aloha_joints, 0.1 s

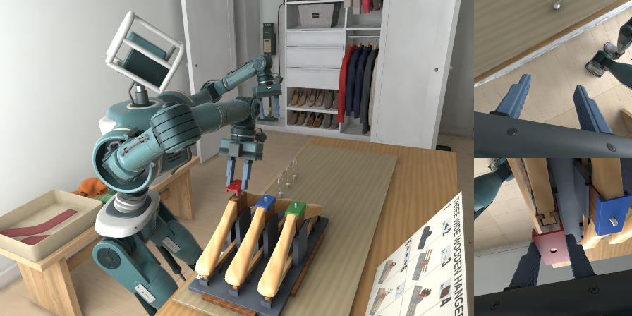R joints 127 36 -110 116 -61 101 2, 344 -186 210, -12 -33 -94, 94 -34 0, 35. L joints 81 78 -53 103 104 -106 149, 402 386 233, 13 -22 -97, -87 -50 0, 58. Torso joints 346. Base. Camera 493 -1076 678, -15 91 -40, 99 14 -6
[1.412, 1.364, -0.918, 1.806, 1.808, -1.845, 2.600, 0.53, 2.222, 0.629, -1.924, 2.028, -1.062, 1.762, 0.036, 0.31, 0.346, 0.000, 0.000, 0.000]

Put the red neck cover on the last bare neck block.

[1.412, 1.364, -0.918, 1.805, 1.808, -1.845, 2.600, 0.53, 2.218, 0.628, -1.928, 2.030, -1.069, 1.758, 0.042, 0.00, 0.346, 0.000, 0.000, 0.000]
